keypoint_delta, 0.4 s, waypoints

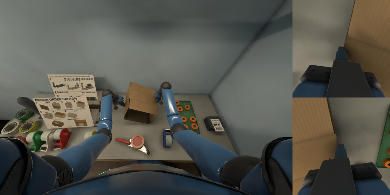R 104 724 527, -17 97 14, 99 16 5, 0. L -210 766 510, 37 92 16, 92 -38 4, 0. Base. Head 0 52. Camera 904, 0 79 62, 100 0 0

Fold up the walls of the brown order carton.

R506516502522506498532501499 L489571500476511499475506499 B500500500
